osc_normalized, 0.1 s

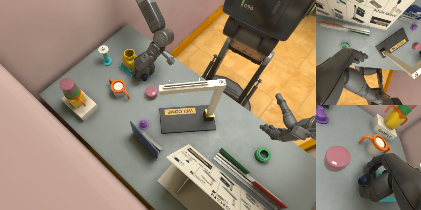R 396 -305 856, 0 0 -100, 89 -45 0, 44, tips 15 17 124, 24 76 126, 6 76 125, -10 40 66, -22 39 59. L 422 216 1165, -55 -70 -45, -45 -20 87, 96, tips 15 12 123, 21 -106 124, 4 -106 125, -13 -107 122, -28 -104 102. Base. Camera 852 111 1826, -34 -26 -90, -59 81 0

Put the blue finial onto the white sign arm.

[0.000, 0.000, 0.000, 0.000, 0.000, 0.000, 0.08, 0.000, 0.000, 0.000, 0.000, 0.000, 0.000, 0.000, 0.000, 0.000, 0.000, 0.000, 0.000, 0.000, 0.000, 0.000, 0.000, 0.000, 0.000, 0.000, 0.000, 0.000, -1.00, 0.000, 0.000, 0.000, 0.000, 0.000, 0.000, 0.000, 0.000, 0.000, 0.000, 0.000, 0.000, 0.000, 0.000, 0.000, 0.000, 0.000, 0.000]
